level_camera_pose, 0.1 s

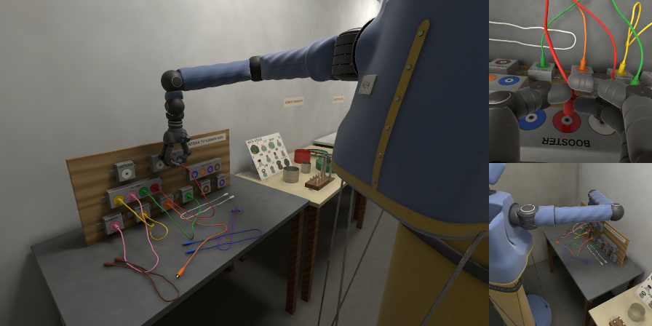R -306 349 1026, -8 99 7, -64 0 -77, 0, tips 0 -10 159, 15 6 161, -15 15 159. Base. Camera 610, 0 31 95, 100 0 0
R423587507492599507436500423000t500500500i500500500m500500500 B500500500

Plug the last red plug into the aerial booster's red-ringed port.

R423587507493600506435500424000t500513491i500487492m500491495
